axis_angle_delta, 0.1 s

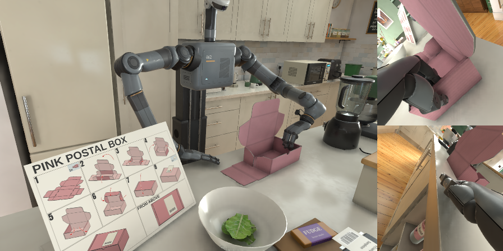R 354 -293 885, 9 25 -96, 30 92 27, 27, tips 58 103 74, 33 139 101, 6 153 101, -22 144 97. L 526 136 969, 1 -12 -99, 13 98 -12, 4, tips 17 -36 123, 24 -57 125, 6 -55 124, -13 -53 121. Base. Camera 1090 -870 1448, -76 55 -35, 57 82 2

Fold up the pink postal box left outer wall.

right position: 0.0 0.0 0.0; gripper: 2.7; thumb: -0.1 0.0 0.0; index: 0.1 0.3 -0.4; middle: 0.0 0.0 0.0; ring: 0.0 0.1 -0.1
left position: 0.1 0.2 0.0; rotation: -1.00 -0.06 0.00 2.1; gripper: 0.0; thumb: 0.2 -2.0 -0.7; index: -0.1 1.2 -0.5; middle: 0.0 0.6 -0.3; ring: 0.0 0.4 -0.2
base: 0.0 0.0 0.0
